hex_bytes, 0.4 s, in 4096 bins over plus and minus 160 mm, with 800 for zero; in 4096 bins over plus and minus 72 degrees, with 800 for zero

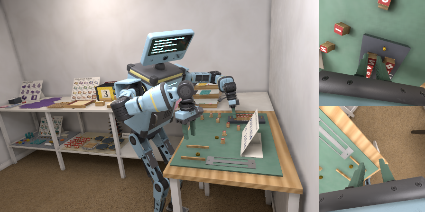R 88 419 900, 0 100 0, -74 1 -67, 36. L 471 578 1474, 8 98 -18, 30 15 94, 19. Base. Camera 633, -3 29 96, 99 11 0

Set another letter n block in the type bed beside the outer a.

800800800800800800ACB7E581B83378A85F801FFF800800800
